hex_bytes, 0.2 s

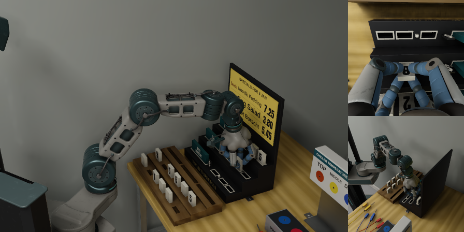R 237 990 1427, 19 97 15, 33 -21 92, 19, tips 0 -20 156, 20 0 156, 0 18 156, -19 0 156. Base. Camera 1101, 0 49 87, 100 0 0

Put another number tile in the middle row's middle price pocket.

8037F58298037F37FDF888008008007FE7F37F8800800800800800800800800800
